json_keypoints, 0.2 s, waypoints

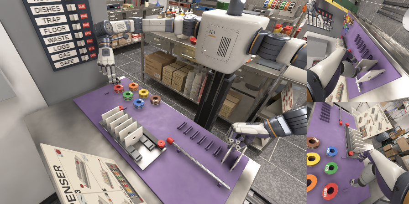R 603 -288 164, 0 0 -100, 53 85 0, 72, tips 15 3 124, 23 90 125, 7 90 126, -10 40 66, -21 39 60. L 485 315 84, 41 0 -91, 0 100 0, 0, tips 15 -39 124, 16 -54 125, 7 -43 71, -10 -40 63, -21 -39 57. Base. Camera 930 323 568, -55 -53 -65, -71 70 4
{"right": {"points": [602.6, -287.8, 284.5, 578.4, -327.0, 164.6, 627.4, -249.3, 164.4], "thumb": [14.6, 3.2, 124.1], "index": [23.4, 90.1, 125.4], "middle": [6.6, 89.9, 125.7], "ring": [-10.1, 40.2, 65.9], "little": [-21.1, 38.7, 59.9]}, "left": {"points": [435.2, 314.9, 193.0, 484.9, 325.0, 83.8, 484.9, 305.0, 83.8], "thumb": [15.4, -39.4, 123.6], "index": [16.4, -53.8, 124.9], "middle": [6.6, -43.4, 70.8], "ring": [-9.7, -39.9, 63.1], "little": [-20.9, -39.0, 56.7]}, "base": [0.0, 0.0, 0.000]}

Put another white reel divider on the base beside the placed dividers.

{"right": {"points": [601.9, -287.9, 284.5, 578.1, -326.1, 164.2, 627.4, -249.1, 164.7], "thumb": [14.7, 3.3, 124.1], "index": [23.4, 90.3, 125.4], "middle": [6.6, 90.1, 125.7], "ring": [-10.2, 40.6, 64.9], "little": [-20.9, 38.6, 60.0]}, "left": {"points": [517.6, 255.0, 227.4, 567.7, 239.2, 119.1, 568.3, 219.8, 124.0], "thumb": [16.2, -47.6, 120.6], "index": [17.5, -45.8, 121.9], "middle": [6.4, -43.6, 64.2], "ring": [-9.5, -40.7, 56.8], "little": [-20.5, -40.1, 52.0]}, "base": [0.0, 0.1, 0.000]}
